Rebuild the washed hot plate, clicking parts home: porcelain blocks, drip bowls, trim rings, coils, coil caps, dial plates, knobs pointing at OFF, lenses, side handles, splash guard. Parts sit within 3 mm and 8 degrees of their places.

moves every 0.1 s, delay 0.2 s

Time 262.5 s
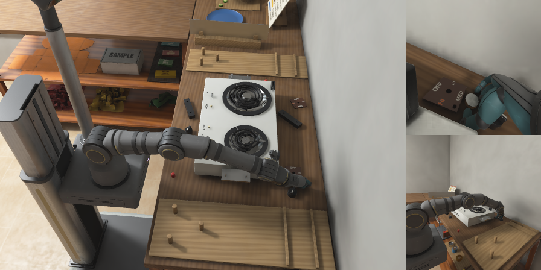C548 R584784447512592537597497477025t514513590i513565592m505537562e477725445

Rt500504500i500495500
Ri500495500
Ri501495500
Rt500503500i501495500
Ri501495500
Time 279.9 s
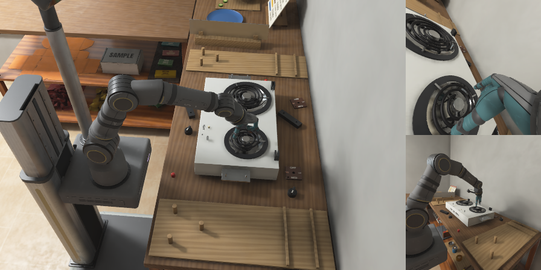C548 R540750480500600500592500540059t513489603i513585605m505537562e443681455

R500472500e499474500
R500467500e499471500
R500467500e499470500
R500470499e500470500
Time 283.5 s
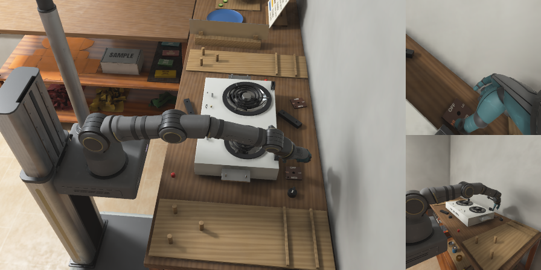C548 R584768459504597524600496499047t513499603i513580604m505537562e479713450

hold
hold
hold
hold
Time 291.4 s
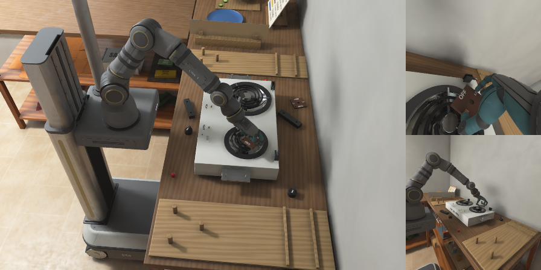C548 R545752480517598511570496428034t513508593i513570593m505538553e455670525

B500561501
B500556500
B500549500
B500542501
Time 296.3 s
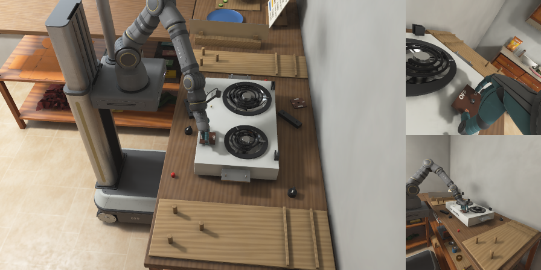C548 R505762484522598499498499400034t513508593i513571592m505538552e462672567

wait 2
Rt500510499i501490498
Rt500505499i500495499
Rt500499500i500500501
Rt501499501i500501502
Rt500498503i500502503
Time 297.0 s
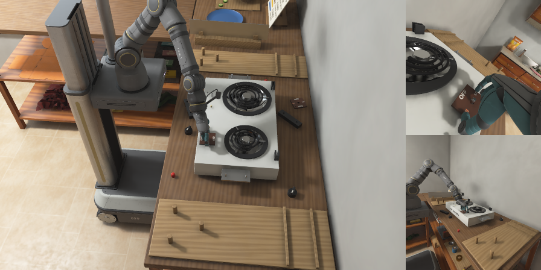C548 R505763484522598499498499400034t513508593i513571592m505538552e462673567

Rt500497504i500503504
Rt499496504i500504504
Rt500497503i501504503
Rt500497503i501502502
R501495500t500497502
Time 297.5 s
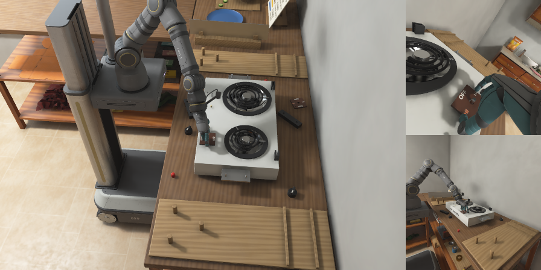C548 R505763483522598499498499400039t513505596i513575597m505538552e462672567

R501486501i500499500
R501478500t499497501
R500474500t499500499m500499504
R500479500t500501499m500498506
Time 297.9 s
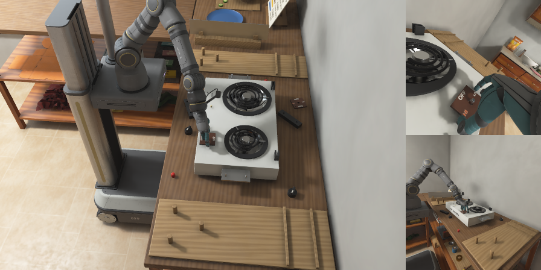C548 R505761484522598499498500400042t513502599i514576599m505538552e461672567

Ri499500500m500498506
Rt500501499m500500505
Rm500501504
Rm500501503
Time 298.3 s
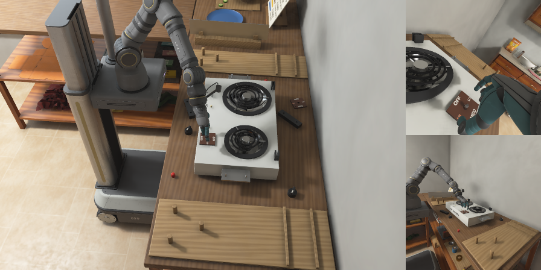C548 R505755484522598499498499400041t513502598i513575598m505536558e458670568

hold
Rm500500501
Rt507503502i500504500m500500503
Rt529518501i502517499m499502517
Rt545539492i505534492m498531541
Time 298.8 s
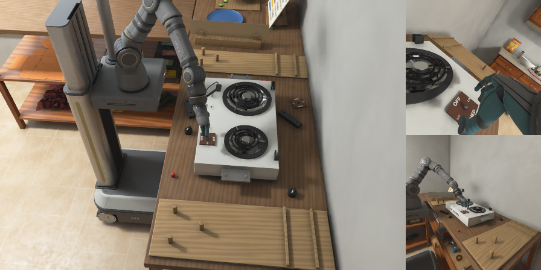C548 R505754484522598499498499400040t513503597i512576598m505536562e458670569

Rt542557478i507534488m498575533
Rt518564467i507527486m499590506
Rt493553468i506514489m500567484
Rt485531480i504507493
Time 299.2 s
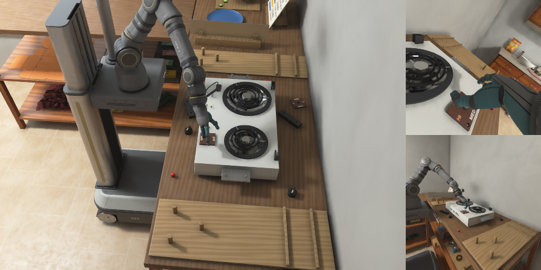C548 R505754484522598499498499400037t556534593i516605593m504561602e458670569

Rt485514493
Rt493504499i501503497m500498501
Ri498494506m500493507
Rm500493507
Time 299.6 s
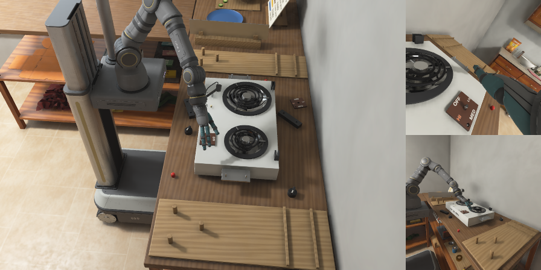C548 R505754484522598499498499400025t551585562i522618585m504628587e458670569

Rm500493506
Ri499493506m500492506
Ri499493505m500492506
Ri499493505m500492505
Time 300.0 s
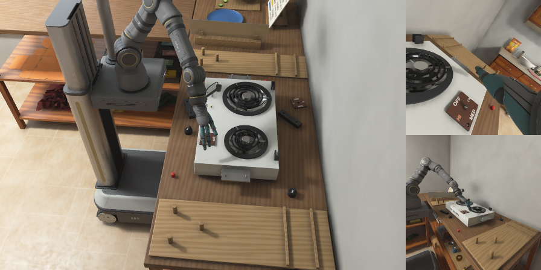C548 R505754484522598499498499400017t548586563i520612591m504619595e458670569

Ri499494504m500493504
hold
Ri500497502m500495502
Ri500496502
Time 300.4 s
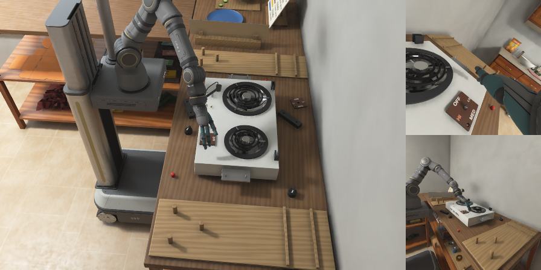C548 R505754484522598499498499400009t549586563i519604597m504610601e458670569

Ri500496502m500497501
Rm500497501
Ri500498502m500497501
Ri500498501m500497501
Rm500497500
R503494498i500501500
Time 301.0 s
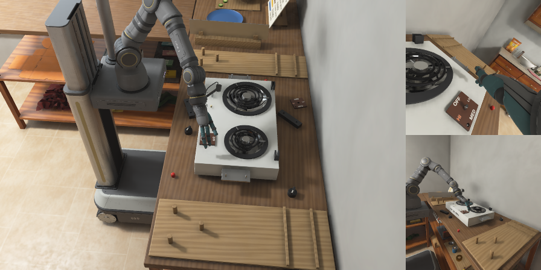C548 R505754484522598499498499400002t548586563i519598600m504603603e458670569

R508486497i500500501
R521483505500496501500i500500501
R536486518499490502500i500501500
R546494537499484503500i500501499
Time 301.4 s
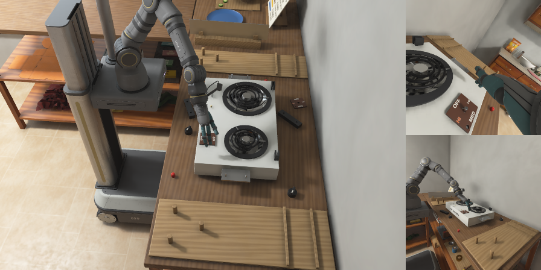C548 R506752483522598499498499400001t548586563i519598600m504601603e458670569

R551502555499480504500
R554507565499478504500
R557510568498477504500i500503498
R561511566498477504500
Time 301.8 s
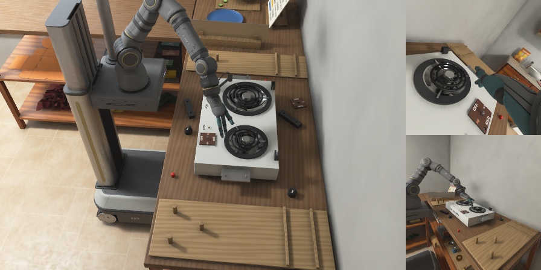C548 R522751497518598502517499402000t548586563i519596601m504601603e459671574

R564511565498477504500
R565511564498477504500
R565511563497477503500
R565511563497476503500
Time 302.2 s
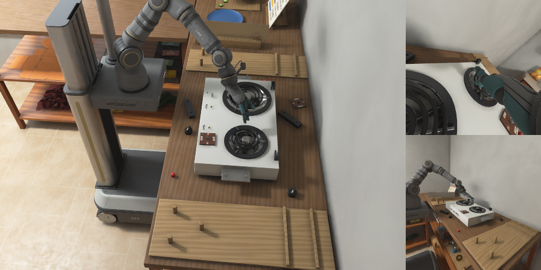C548 R538753515513599503538498408000t548586563i519596601m504601603e462673578

R565511563497476503500
R566512563497476503500
R565512563497477503500
R565515563496475502500
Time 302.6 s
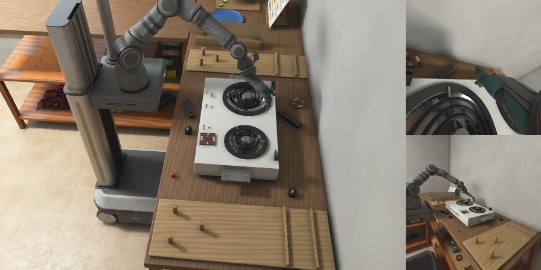C548 R561757537508600502563496422000t548586563i519596601m504601603e471683581

R564519561496473502500
R558527555496476501500
R549535546497483501500
R535538533499490500500
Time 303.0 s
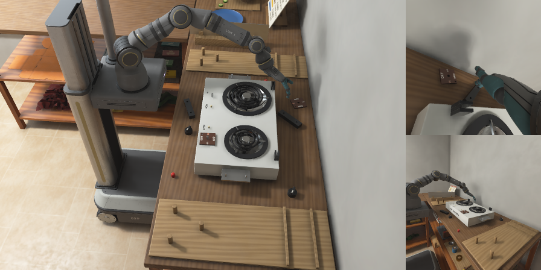C548 R579762554504600499580496440000t548586563i519596601m504601603e478693581

R520536520
R510526509
hold
hold
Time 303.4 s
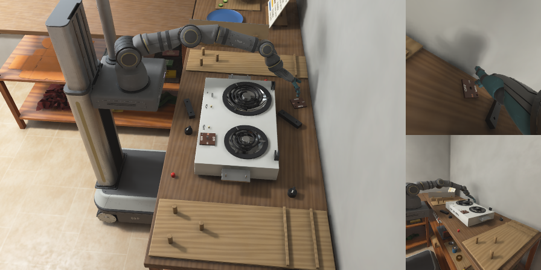C548 R590774565504600497586496450000t548586563i519596601m504601603e487715578

hold
hold
hold
R498507499
R497515499
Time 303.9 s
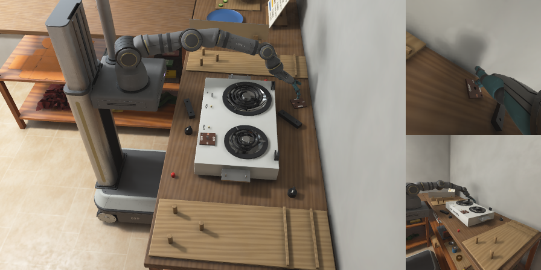C548 R591775565504600498586495450000t548586563i519597601m504601603e487717577

R497519500
R497517501
R494512505
R492505510
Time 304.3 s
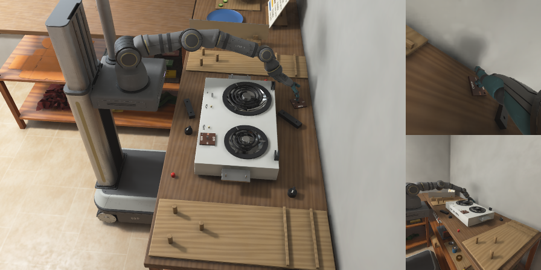C548 R590780565504600498586495450001t548586563i519597601m504601603e487718578

R490503514500500501500m500498501
R489501515m500495503
R488501516501500502500i500504498m500495503
R488501515
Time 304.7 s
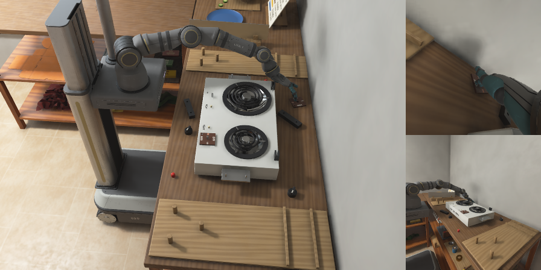C548 R588781568505600497586495450003t548586563i519597601m503604601e486715581

R488501516m501492503
R488501516501500503500i500499500m501491503
R488501516i500498501
R488501516502500503500m501491503
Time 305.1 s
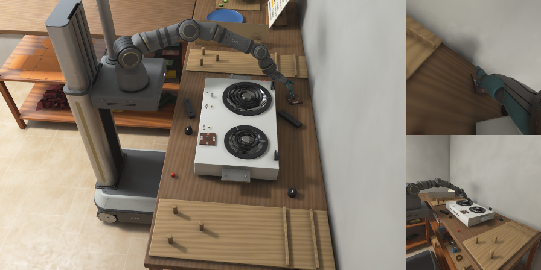C548 R584781573504600498586495450004t548586563i519600599m503604602e484710586

R487502516
R488501516502500503500m502491503
R488500515
R490496513
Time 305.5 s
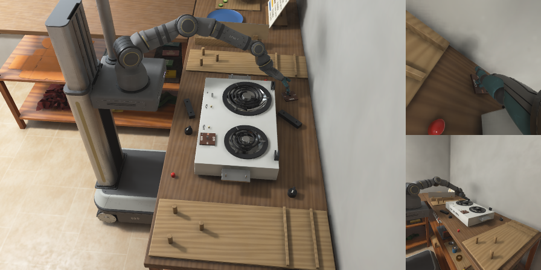C548 R581781578503600498586497449002t548586563i519599600m503602602e482708589

R493489509
R496481506
R498475502
R499474500
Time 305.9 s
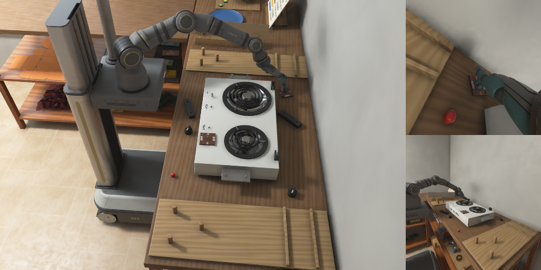C548 R578778582501600499586499449000t548586563i519599600m505595605e480704592

R499480499
R500488499
hold
hold
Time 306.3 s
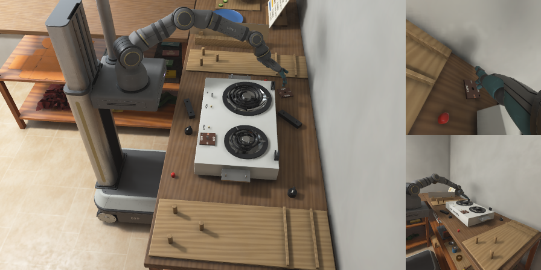C548 R578772582501600500586499449000t548586563i519599600m505594605e479701591

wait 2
Rt503498501m500499500
Rt515483510i498497501m499485500
Rt516459526i496494503m499458490
Rt498435537i495492504m500447469
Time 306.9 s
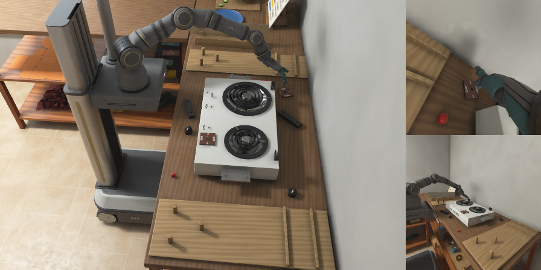C548 R578771582501600500586499449000t550585563i519599600m505593605e479701591

Rt462422533i496493503m500460461
Rt454438519m501481470
Rt459461504
Rm500498494
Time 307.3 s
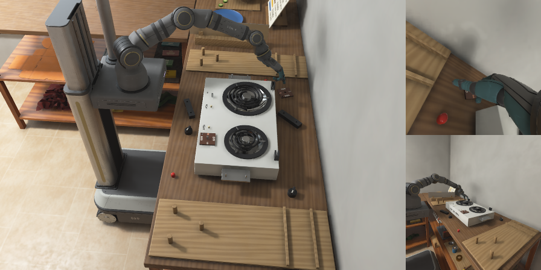C548 R578771582501600500586499449036t544516604i514591603m505539574e479701591

Rt490493498m500500495
R500495499t497505500i500495502
R500486499t499508499
R502475497500498501500
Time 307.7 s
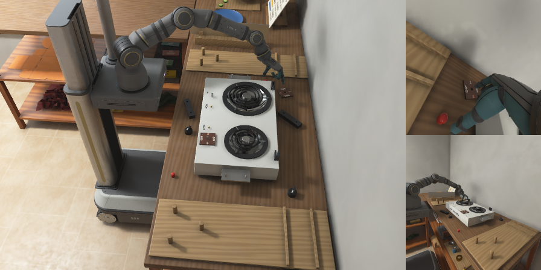C548 R578771582501600500586499449060t514491604i513589604m505536564e479701591

R506465494498494501500t499503498i499495500
R511465491495486502500i499495499
R515472489491475502500i500496498
R519482486487466502500t500505500i500497501
